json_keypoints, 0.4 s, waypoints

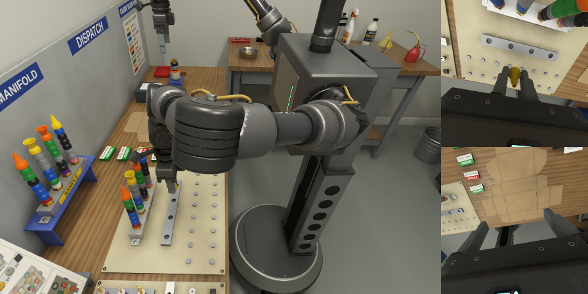R 556 -288 395, 0 0 -100, 0 -100 0, 110. L 493 242 156, -1 0 -100, -5 -100 0, 24. Base. Camera 379 734 726, -4 -76 -65, -100 4 2
{"right": {"points": [556.3, -287.7, 515.0, 556.3, -222.9, 394.9, 556.2, -352.9, 395.0]}, "left": {"points": [493.9, 242.1, 275.6, 492.2, 220.3, 155.6, 494.2, 263.8, 155.6]}, "base": [0.0, 0.0, 0.000]}

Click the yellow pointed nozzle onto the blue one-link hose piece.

{"right": {"points": [556.3, -287.6, 514.9, 556.2, -222.7, 394.9, 556.1, -352.7, 395.0]}, "left": {"points": [600.5, 139.3, 366.1, 599.4, 121.3, 246.1, 601.0, 157.1, 246.0]}}
